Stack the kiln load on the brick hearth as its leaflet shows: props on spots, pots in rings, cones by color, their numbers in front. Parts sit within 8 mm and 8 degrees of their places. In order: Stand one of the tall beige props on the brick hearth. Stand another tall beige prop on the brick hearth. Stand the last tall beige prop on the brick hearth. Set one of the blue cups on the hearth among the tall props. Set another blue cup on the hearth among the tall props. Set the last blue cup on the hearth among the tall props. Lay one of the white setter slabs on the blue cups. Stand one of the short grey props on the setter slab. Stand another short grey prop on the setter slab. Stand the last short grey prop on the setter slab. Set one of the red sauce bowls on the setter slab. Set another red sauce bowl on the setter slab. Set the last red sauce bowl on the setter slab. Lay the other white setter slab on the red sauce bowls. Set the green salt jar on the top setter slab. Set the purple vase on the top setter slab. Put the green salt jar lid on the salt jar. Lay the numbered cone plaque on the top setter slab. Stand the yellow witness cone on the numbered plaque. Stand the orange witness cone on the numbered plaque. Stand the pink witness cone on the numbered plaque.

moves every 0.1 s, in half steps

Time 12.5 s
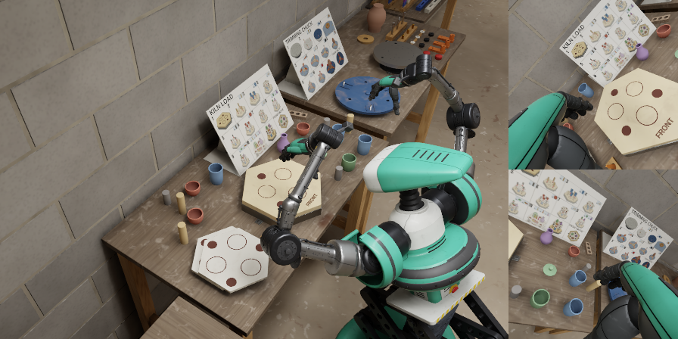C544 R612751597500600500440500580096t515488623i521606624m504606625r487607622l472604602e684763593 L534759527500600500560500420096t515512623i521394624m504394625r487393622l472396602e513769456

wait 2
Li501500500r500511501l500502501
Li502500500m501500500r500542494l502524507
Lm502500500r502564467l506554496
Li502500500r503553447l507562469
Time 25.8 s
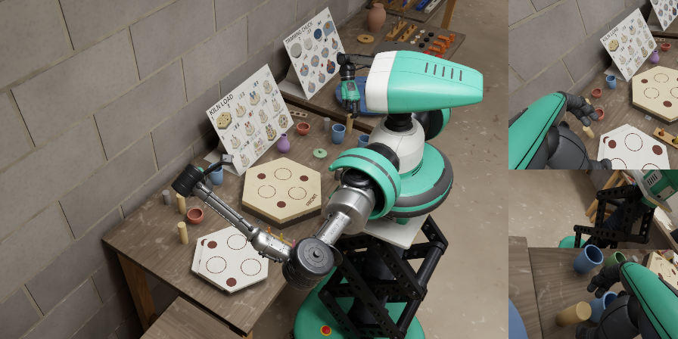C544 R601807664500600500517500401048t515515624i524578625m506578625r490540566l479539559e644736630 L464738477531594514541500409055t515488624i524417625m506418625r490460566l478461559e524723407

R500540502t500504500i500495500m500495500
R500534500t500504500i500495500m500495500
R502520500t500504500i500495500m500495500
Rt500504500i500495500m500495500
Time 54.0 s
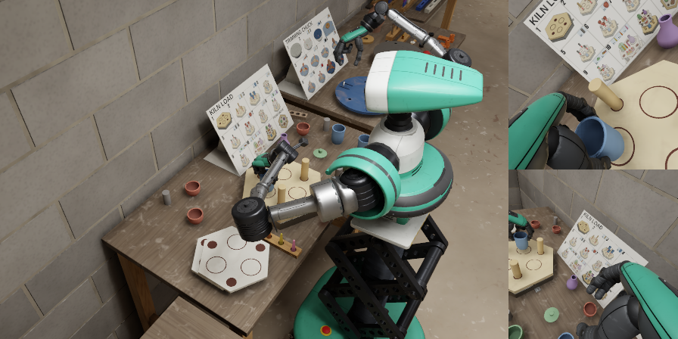C544 R586738649496594466400500509042t515518624i524575625m506575626r490541566l478539559e672725617 L507802559500600500564500423047t515485624i524423626m506422626r490458556l478458551e493745459

L498522504
L498528502
L500524500
hold
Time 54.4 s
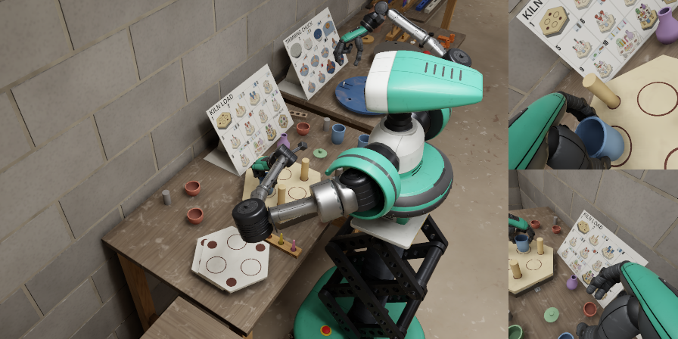C544 R586739649496594466400500509042t515518624i524575625m506575626r490541566l478539559e672725617 L506807560500600500564500423047t515485624i524423625m506422626r490458556l478458551e494748460

L500504500
L500504500
L500504500500500500500
Lt501488498i499506499m500506498
Lt500496500i500502500m500502500
L500502500t500501500i500499500m500499500
Lt500501500i500498500m500498500
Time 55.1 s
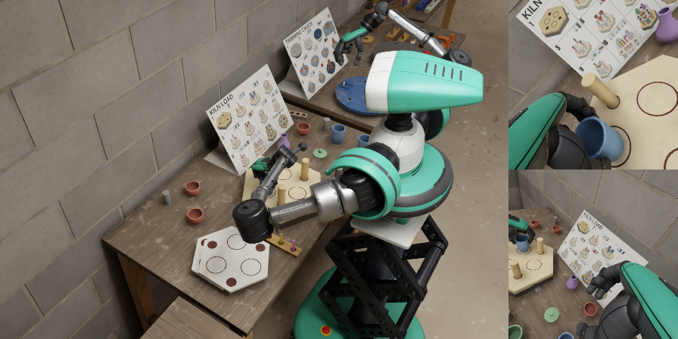C544 R586739649496594466400500509042t515518624i524575625m506575626r490541566l478539559e672725617 L506807560500600500564500423050t515487625i524423626m506422626r490458556l478458551e494748460

Lt500501500i500498500m500498500
Lt500502500i500497500m500497500
Lt500505500i500494500m500495500r500501501l500501501
Lt500509500i500490500m500490500r501503503
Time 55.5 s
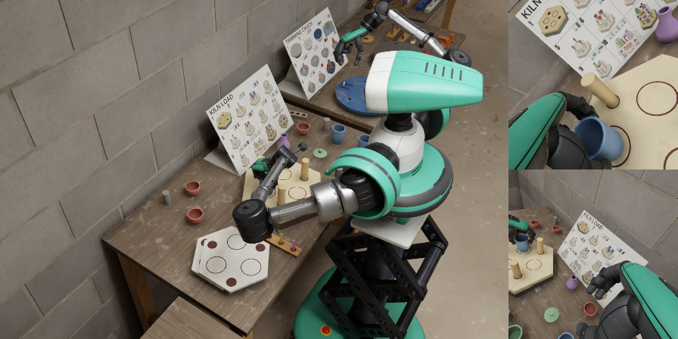C544 R586738649496594466400500509042t515518624i524575625m506575626r490541566l478539559e672725617 L506807560500600500564500423057t515490624i524418626m506417625r490458557l478459551e494748460

Lm500492500r500501506l501502505
Lr500501505l501501504
R500504500t500497500i500503500m500503500 L500496500t500501500
R500532498502494500500t500492500i500509500m500508500 L500480500r500500502l501502503
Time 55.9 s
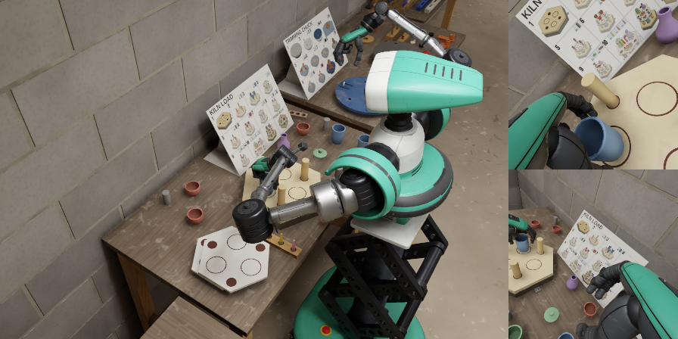C544 R586739649496594466400500509044t515517624i524576625m506577626r490540566l478539559e672725617 L506807560500600500564500423070t515496624i524411626m506411625r490460562l479460556e494748460

R500564498506486501500t500486500i500514500m500513500 L500460498r500500502l501501503
R498596496512470505500t500483500i500517500m500517500 L495446490r500500502
R498616496519456506500t500486500i500513500 L490438479r500500502e496466472
R499626494523450506500 L474436452502504496500r500500502l500500501e504456433
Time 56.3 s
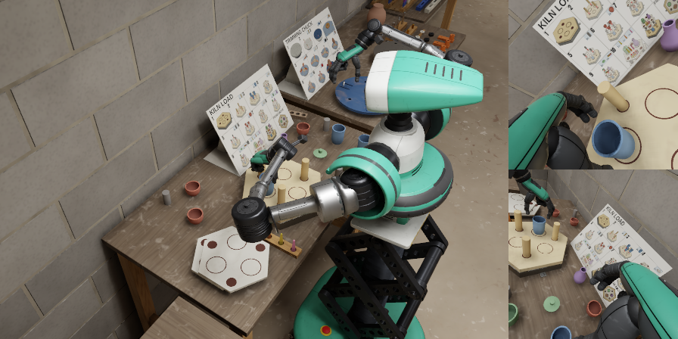C544 R586761649501597476401497484080t515499625i524595625m506594626r490541566l478539559e673726616 L505795557500600500564500423070t515496625i524411626m506411625r490460565l479461558e493743457

R499626492523450508500 L459436423503506492500l500500501
R499626490523448508500m500501500 L452432404505508490500
R499626492523448508500 L449430396507510489500
R499626494523452508500 L447428394507512487500
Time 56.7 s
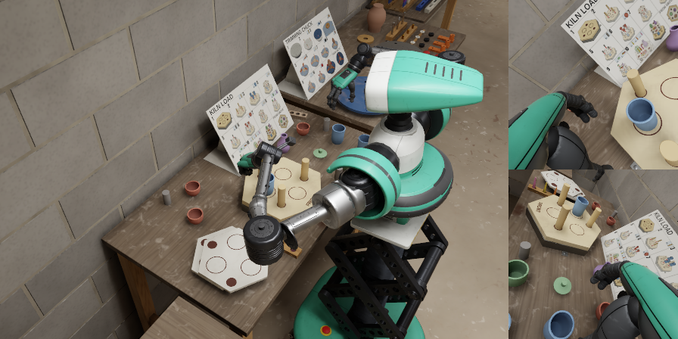C544 R586788648502600492414497449083t515497624i524596625m506595626r490541566l478539559e670727619 L495781537507600505559500419070t515496625i524411626m506411625r490460566l479461559e501733432

R500622496521460506500 L445428396507512485500
R500602498512474503500 L445428398507512485500
R500574500 L445428396507510487500
R500540500502498502500 L445428394507510487500
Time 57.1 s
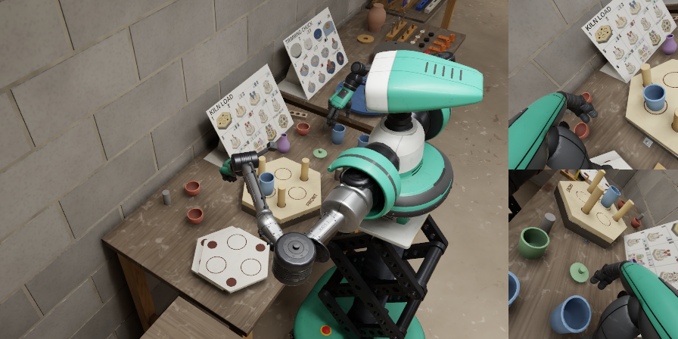C544 R586808648500600500423500436083t515497624i524596625m506595626r490541566l478539559e665730622 L484766515516598509552499415070t515496625i524411626m506411625r490460566l479461559e517726412

L445428394507512485500
L445428396509512485500e532500477
L443428396509512487500
L443430396507510487500
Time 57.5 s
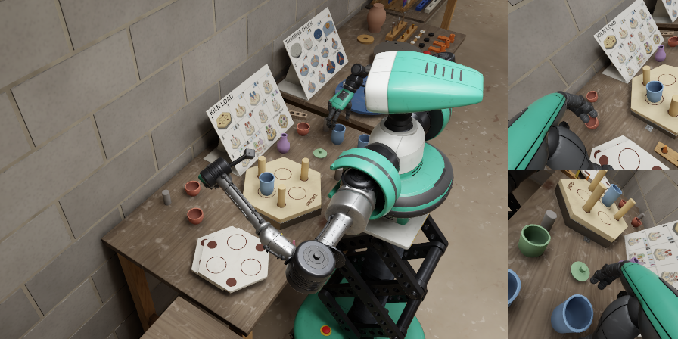C544 R586808648500600500423500436083t515497624i524596625m506595626r490540566l478539559e665730622 L473750494526596514545501411070t515496625i524411626m506411625r490460566l479461559e526725406

L447432400505508488500
L457442415503506492500
L467456437500504496500
L481476463
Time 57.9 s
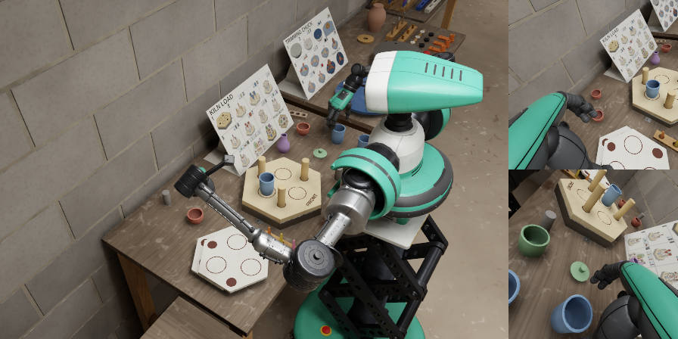C544 R586808648500600500423500436083t515497624i524596625m506595626r490540566l478539559e665730622 L465739478531594515542501409070t515496625i524411626m506411625r490460566l479461559e525725407

hold
hold
hold
R502516498t500505500i500495500m500496500
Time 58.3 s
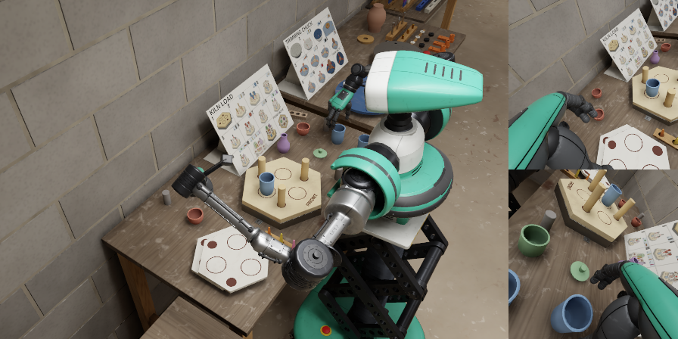C544 R586808648500600500423500436083t515498625i524596625m506595626r490540566l478539559e665730622 L464739477531594514542500409070t515496625i524411626m506411625r490460566l479461559e524725407

R504532498
R504542498i500495500m500496500
R504540500t499504500i500495500m500495500
R502538500t499504500i500495500m500495500
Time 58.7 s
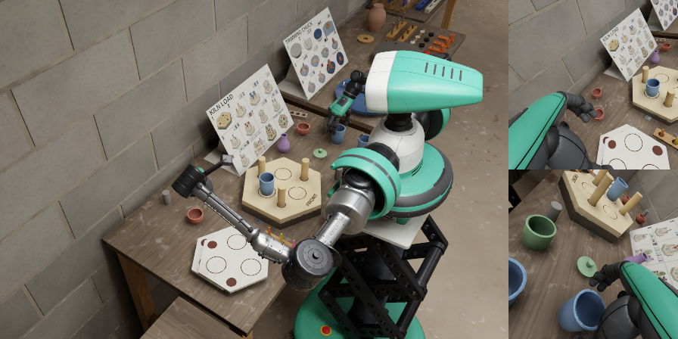C544 R586817648500600500423500436071t515503625i524589625m506590626r490540566l478539559e663731623 L464739477531594514542500409070t515496625i524411626m506411625r490460566l479461559e524725407

R500534500t500504500i500495500m500495500
R500522500t500504500i500495500m500495500
Rt500504500i500495500m500495500
Rt500504500i500495500m500495500
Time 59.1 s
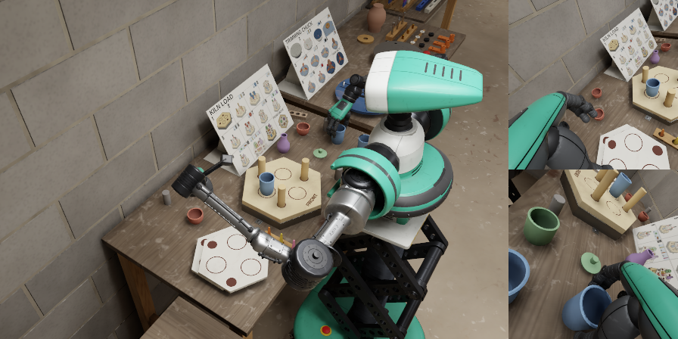C544 R586821648500600500423500436060t515508625i524583625m506584626r490541566l478539559e661733624 L464739477531594514542500409070t515496625i524411626m506411625r490460566l479461559e524725407

Rt500504500i500495500m500495500
Rt500504500i500495500m500495500
Rt500504500i500495500m500495500
Rt500504500i500495500m500494500
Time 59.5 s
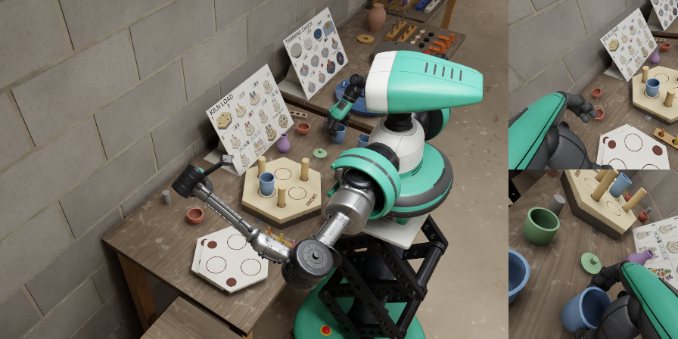C544 R586821648500600500423500436050t515512625i524577625m506578626r490541566l478539559e661733624 L464739477531594514542500409070t515496625i524411626m506411625r490460566l479461559e524725407

Rt500504500i500495500m501494500
Rt500503500i500499500m500498499
Rt501509499i499497499m500497498r500500498l501500499
Rt501515498i499495499m500495498r500500497l501500497
Rt501515498i499494499m500494498
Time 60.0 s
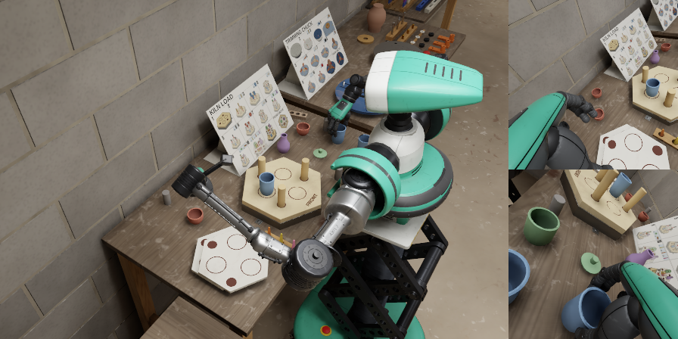C544 R586821648500600500423500436048t515513625i524576625m506577625r490541565l479539559e661733624 L464739477531594514542500409070t515496625i524411626m506411625r490460566l479461559e524725407

R500496498t501515498i499492499m500492498r500500497
R498478496r500500497l500500498
R491462493l500500498
R474456474t500515498r500500497l500501498
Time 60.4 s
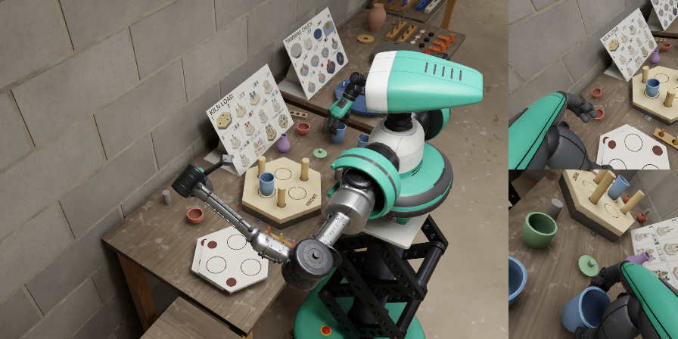C544 R585817647500600500423500436047t515514624i523576625m506576625r490540561l479540555e663732623 L464739477531594514542500409070t515496625i524411626m506411625r490460566l479461559e524725407

R452456450
R432454429i500492499r500501497l500501498
R421450418
R414452413
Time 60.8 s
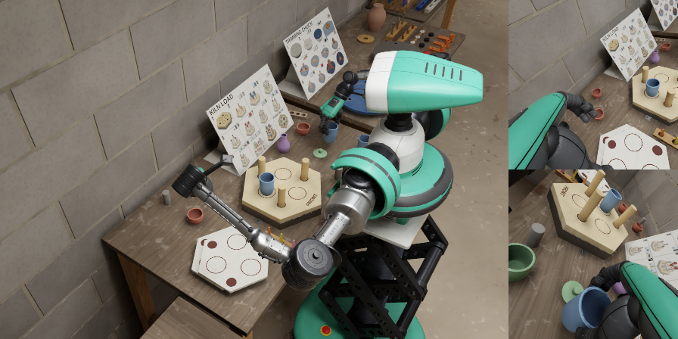C544 R572807634500600501423500436047t515514624i524575625m506576625r490541558l479541553e662731624 L464739477531594514542500409070t515496625i524411626m506411625r490460566l479461559e524725407

R414454413r500501498l500501498
R412460411
R412468409e438506523
R410476407t501515498r499501499
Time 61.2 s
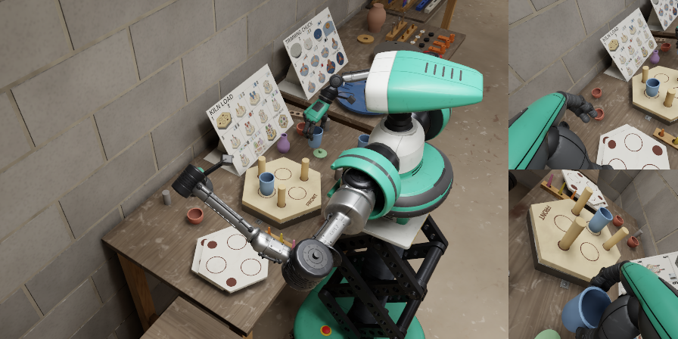C544 R554799615500600501423500436047t515514624i524575625m506576625r490542556l478542551e651733628 L464739477531594514542500409070t515496625i524411626m506411625r490460566l479461559e524725407

R410484407
R410492405
R410496407
R416500413
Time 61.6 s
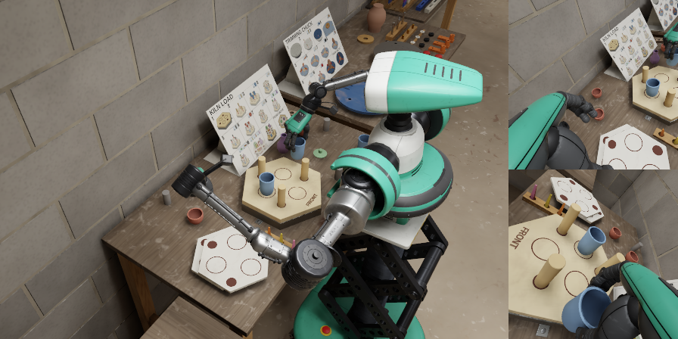C544 R534797596500600501423501436047t515514624i524575625m506576625r490542556l478542551e631736631 L464739477531594514542500409070t515496625i524411626m506411625r490460566l479461559e524725407

R425504424e409506496
R449516448
R474524474
R493522493
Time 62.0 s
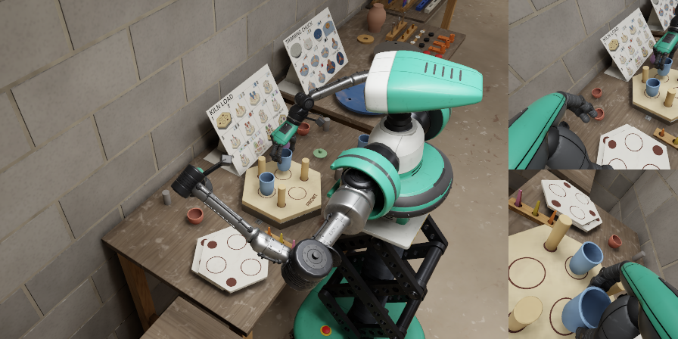C544 R523800584500600501423501436047t515514624i524575625m506576625r490542556l478542551e617738630 L464739477531594514542500409070t515496625i524411626m506411625r490460566l479461559e524724407

hold
hold
hold
R500512496
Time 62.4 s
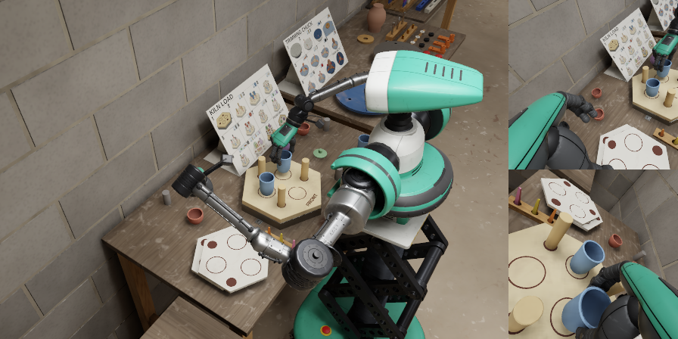C544 R523801584500600500423500436047t515514624i524575625m506576625r490542556l478542551e617738630 L464739477531594514542500409070t515496625i524411626m506411625r490460566l479461559e524724407

R499524494t502515498m500492499r500501500
R500528496
R500524500
R502514500
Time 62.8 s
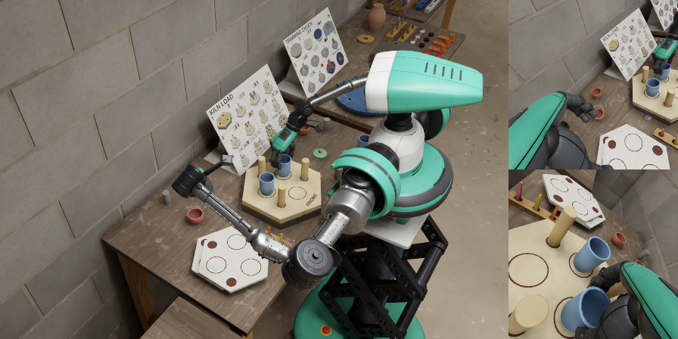C544 R523807583500600500423500436047t516514624i524575625m506576626r490543556l478542551e616741630 L464739477531594514542500409070t515496625i524411626m506411625r490460566l479461559e524724407

hold
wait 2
Rt501508499i499496499m500496499
R500500500t501500500i500500501m500499500
Rt500499500i500501500m500501500
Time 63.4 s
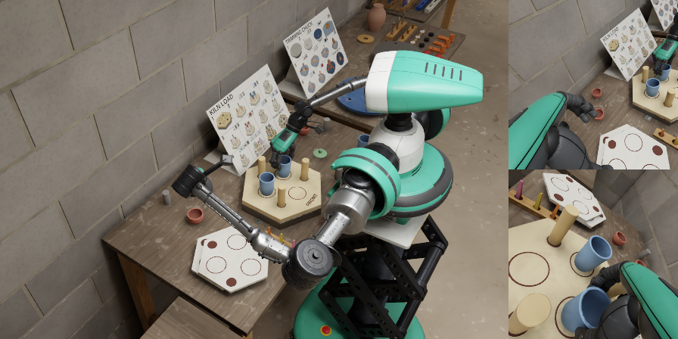C544 R523807583500600501423500436048t516513624i524576625m506576626r490543556l478542551e616741630 L464739477531594514542500409070t515496625i524411626m506411625r490460566l479461559e524724407

Rt500499500i500502500m500502500
Rt500498500i500502500m500503500
Rt500498500i500503500m500503500
R500498500t500492500i500509500m500509500r500498503l501498502
Ri500511500m500510500r500497504l501498503
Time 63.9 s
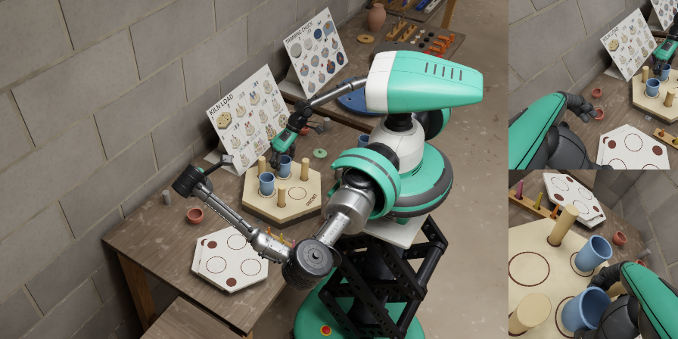C544 R523807583500600501423500436056t516509624i524580626m506581626r490543557l478541551e616741630 L464739477531594514542500409070t515496625i524411626m506411625r490460566l479461559e524724407

Rr500498507l501498506
hold
R500496500t500498500i500503500m500503500r500500504l500499503
R500480500t499494500i500507500m500507500r500500502l500500502
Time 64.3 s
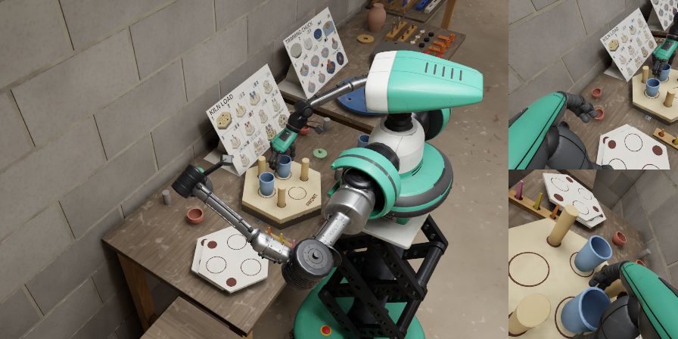C544 R523807583500600501423500436070t516504624i524589626m506589626r490541563l479539557e616741630 L464739477531594514542500409070t515496625i524411626m506411625r490460566l479461559e524724407

R502460502r500500502l500500502
R508444503r500500502
R517436511
R534440527e543470508
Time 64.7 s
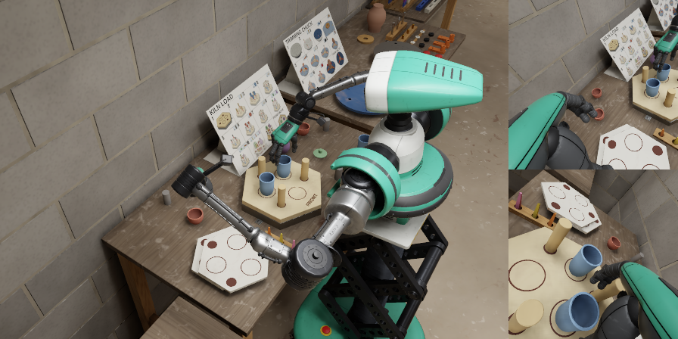C544 R524796584499600501423500436083t515498624i524596626m506596626r490540566l479539559e619737631 L464739477531594514542500409070t515496625i524411626m506411625r490460566l479461559e524724407

R548452550e565472509
R555470582e577482504
R557490606
R558512616
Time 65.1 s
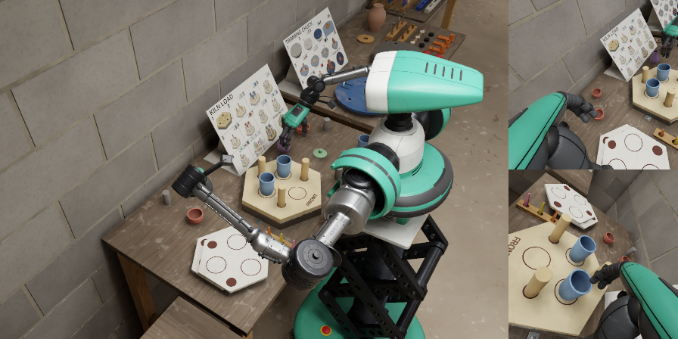C544 R535789599499600501423500436083t514498624i524596626m506596626r490540566l479539559e634733631 L464739477531594514542500409070t515496625i524411626m506411625r490460566l479461559e524724407

R560530615
R559542609
R559550605
R559558601
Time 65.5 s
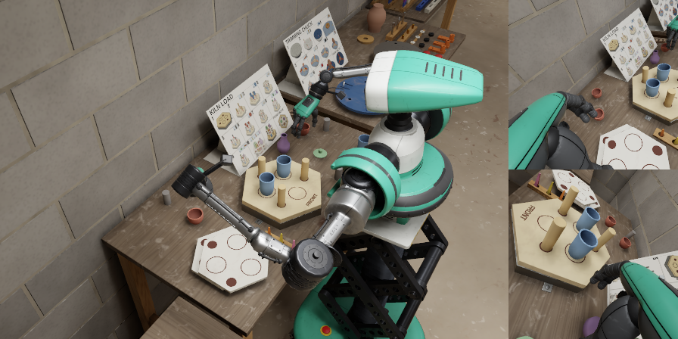C544 R548797623499600500423500436083t514498624i524596626m506596626r490540566l479539559e646734629 L464739477531594514542500409070t515496625i524411626m506411625r490460566l479461559e524724407

R556558596
R547550578
R535536555e504500500
R518518529
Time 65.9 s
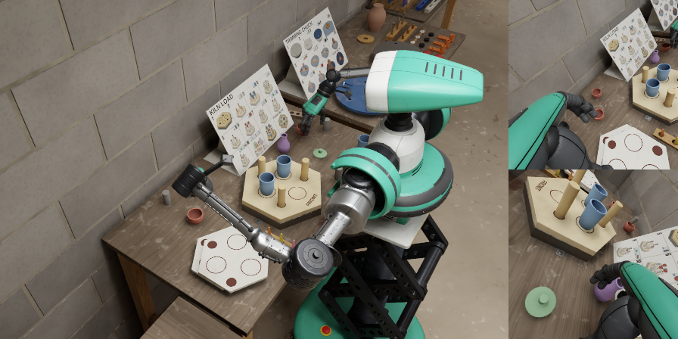C544 R558808639500600500423500436083t514498624i524596626m506596626r490540566l479539559e648736629 L464739477531594514542500409070t515496625i524411626m506411625r490460566l479461559e524724407

hold
R500500500
R500500498
hold
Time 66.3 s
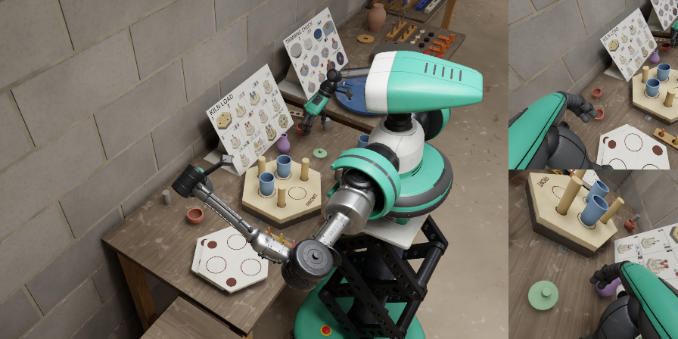C544 R559809640500600500423500436083t514498624i524596626m506596626r490540566l479539559e648736629 L464739477531594514542500409070t515496625i524411626m506411625r490460566l479461559e524725407

hold
R500492500e502502498 L500492500e502490500
R500476500e505500494 L502478498e506468498
R500460498e507492489 L502460498e506450496
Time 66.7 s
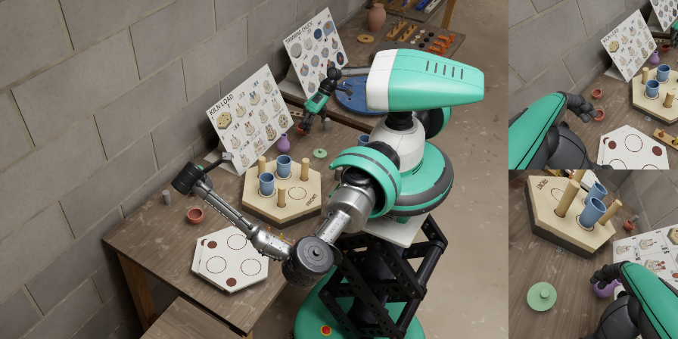C544 R559805641500600501423500436083t514498624i524596626m506596626r490540566l479539559e649736628 L464736477531594514542500409070t515496625i524411626m506411625r490460566l479461559e524722407

R502450500e505486490 L502448498500500502500e504442498
R502448500e505486490 L502446500e502446500
R500458500e503488490 L500458502e500456500
R498464500e501488490 L498462502e500456500
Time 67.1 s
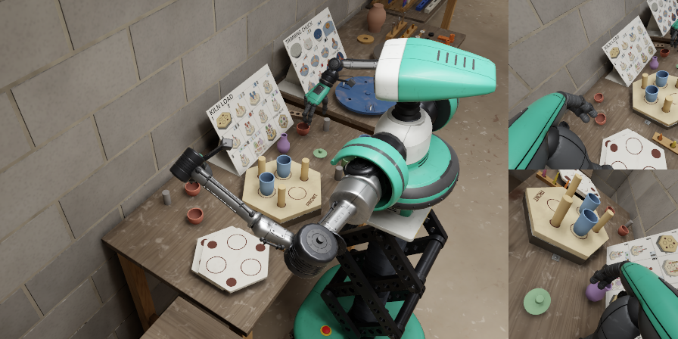C544 R559795640500600501423500436083t514498624i524596626m506596626r490540566l479539559e650733626 L465725477530594514542500409070t515496625i524411626m506411625r490460566l479461559e525711407

R498468500e499492488 L498466502e502454500
R500478500e497498486 L498478500500500498500e504452498
R502492500e497508488 Le504470498
L500502500
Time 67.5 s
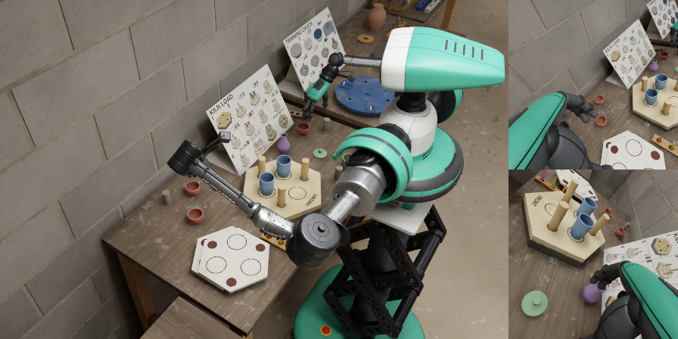C544 R559791640500600500423500436083t514498624i524596626m506596626r490540566l479539559e649732623 L464722477531594514542500409070t515496625i524411626m506411625r490460566l479461559e525702406

L500504502
hold
hold
hold
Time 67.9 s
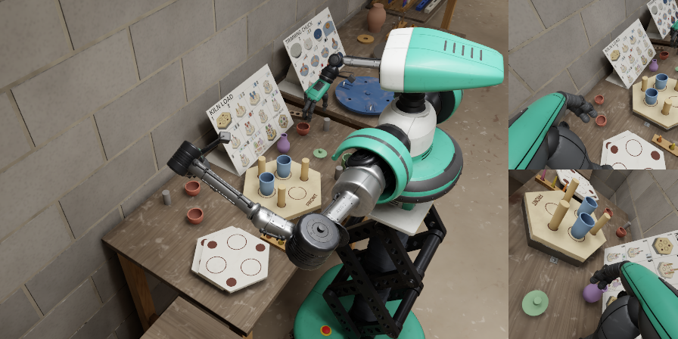C544 R559792640500600501423500436083t514498624i524596626m506596626r490540566l479539559e650733623 L464722477531594514542500409070t515496625i524411626m506411625r490460566l479461559e525703406

B496504500
B490509500
B484514500
B479519500
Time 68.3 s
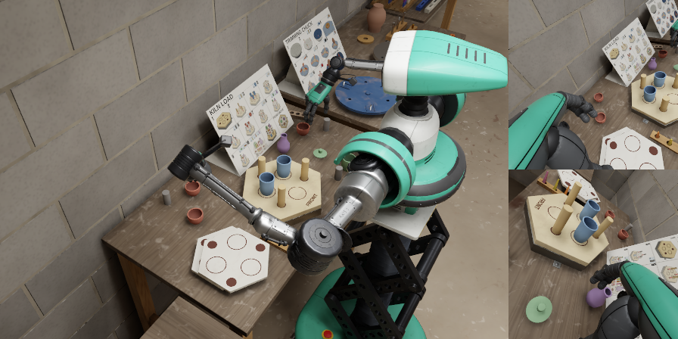C544 R560792635500600500423500436083t514498624i524596626m506596626r490540566l479539559e651733619 L465722472531594514542500409070t515496625i524411626m506411625r490460566l479461559e526703402

B474524500
B470527500
B466530500
B464532500
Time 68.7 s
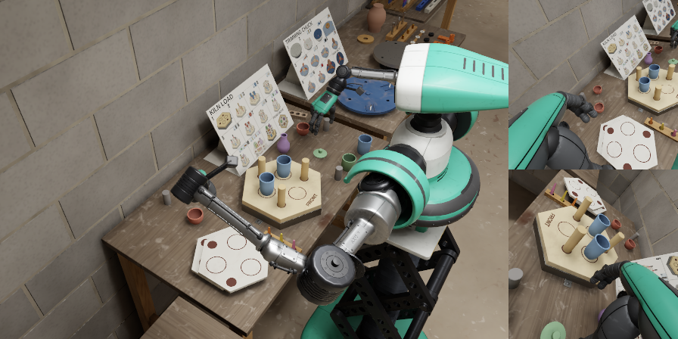C544 R564792617500600500423500436083t514498624i524596626m506596626r490540566l479539559e654733602 L469722454531594514542500409070t515496625i524411626m506411625r490460566l479461559e530703385

B462534500
B461535500
B461535499
B463533500
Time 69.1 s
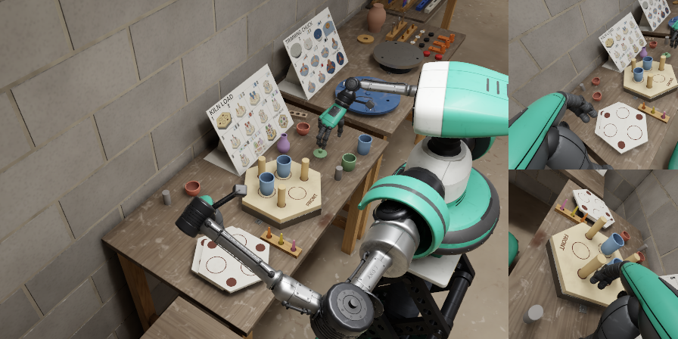C544 R568791598500600501423500436083t514498624i524596626m506596626r490540566l479539559e659733581 L474722435531594514542500409070t515496625i524411626m506411625r490460566l479461559e534703364

B465531500
B468529500
B471525500
B476521500
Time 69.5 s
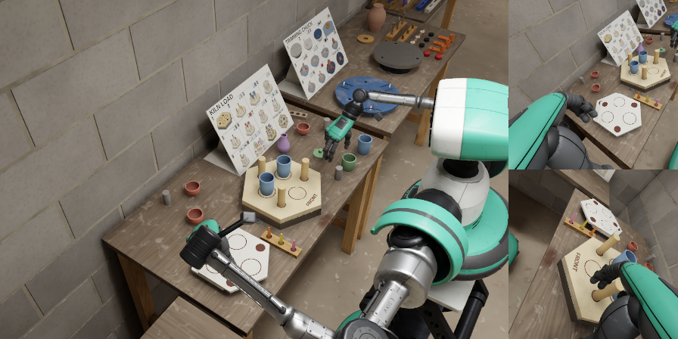C544 R573791578500600501423500436083t514498624i524596626m506596626r490540566l479539559e663733563 L478722415531594515542500409070t515496625i524411626m506411625r490460566l479461559e539703346

B481517500
B487512500
B493506500
hold
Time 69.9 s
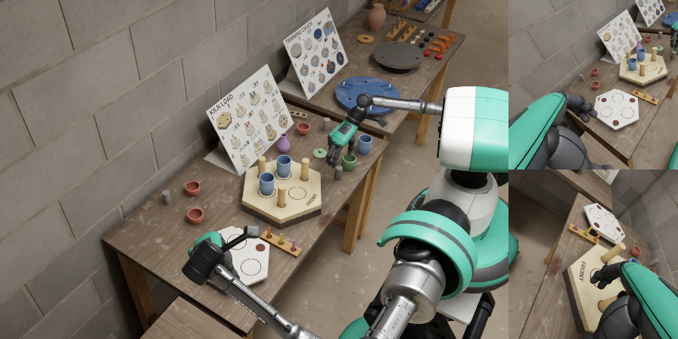C544 R574791572500600501423500436083t514498624i524596626m506596626r490540566l479539559e665733555 L479722408531594515542500409070t515496625i524411626m506411625r490460566l479461559e540703338

hold
hold
hold
hold
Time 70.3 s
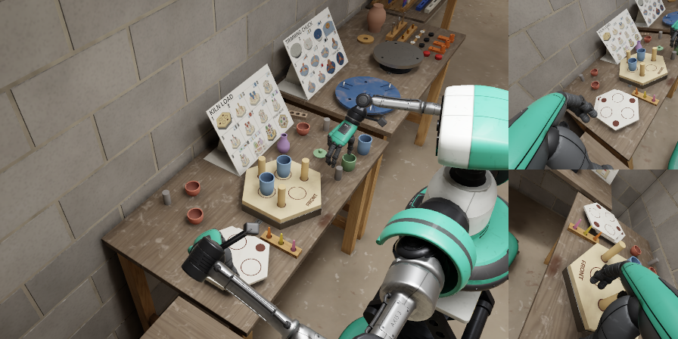C544 R574791573500600501423500436083t514498624i524596626m506596626r490540566l479539559e665733555 L479722409531594514541500409070t515496625i524411626m506411625r490460566l479461559e540703338

hold
hold
hold
R516506527500506500500
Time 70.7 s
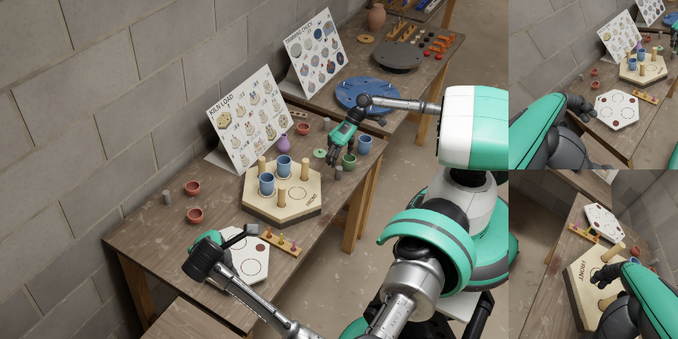C544 R574792573500600500423500436083t514498624i524596626m506596626r490540566l479539559e665733555 L479722409531594514542500409070t515496625i524411626m506411625r490460566l479461559e540703338

R535512553500516500500
R551516578500536500500
R560520591500552500500
R565522599500560500500
